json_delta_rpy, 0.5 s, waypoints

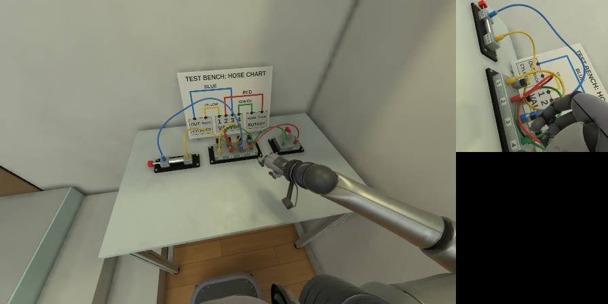R 436 -198 119, 40 -1 -92, 76 57 32, 14, tips 14 20 91, 14 58 92, 6 36 62, -8 34 56. Base. Camera 128 -14 583, 66 -10 -74, -15 -99 0

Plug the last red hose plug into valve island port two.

{"done": true}
